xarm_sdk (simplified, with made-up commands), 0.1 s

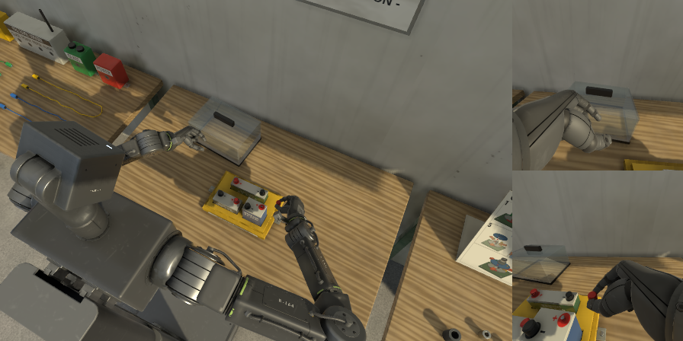R 435 -243 146, 12 69 -71, 98 -18 0, 3, tips 12 29 105, 13 53 106, 5 37 56, -8 34 50, -18 34 45. L 510 92 167, 25 -65 -72, -93 -36 0, 16, tips 13 -19 105, 13 -59 106, 5 -37 62, -8 -34 55, -18 -33 50. Base. Camera -30 -397 1187, 45 23 -86, 46 -89 0
right.set_servo_cartesian([435.4, -243.2, 145.6, 179.9, -44.9, 80.0])
right.set_gripper_position(34)
right.move_thumb(12.3, 28.9, 104.8)
right.move_index(12.7, 52.7, 105.7)
right.move_middle(5.3, 36.7, 55.9)
right.move_ring(-7.9, 34.4, 50.0)
right.move_little(-17.9, 33.7, 45.2)
left.set_servo_cartesian([510.3, 92.2, 166.6, 179.8, -44.0, -68.9])
left.set_gripper_position(165)
left.move_thumb(12.7, -19.5, 104.7)
left.move_index(12.9, -58.7, 105.6)
left.move_middle(5.5, -36.8, 62.0)
left.move_ring(-8.1, -34.3, 55.1)
left.move_little(-17.8, -32.6, 50.2)
base.move(0.0, 0.0, 0.0)

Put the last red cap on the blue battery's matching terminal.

right.set_servo_cartesian([413.3, -201.9, 147.4, 180.0, -44.9, 89.5])
right.set_gripper_position(0)
right.move_thumb(12.6, 37.1, 102.1)
right.move_index(13.7, 44.8, 103.6)
right.move_middle(5.2, 36.6, 56.5)
right.move_ring(-7.9, 34.5, 49.9)
right.move_little(-17.7, 33.2, 45.7)
left.set_servo_cartesian([510.2, 92.2, 166.6, 179.8, -44.0, -69.0])
left.set_gripper_position(167)
left.move_thumb(12.7, -19.6, 104.7)
left.move_index(12.7, -59.0, 105.9)
left.move_middle(5.5, -36.8, 61.5)
left.move_ring(-8.2, -34.4, 54.5)
left.move_little(-17.2, -32.6, 49.6)
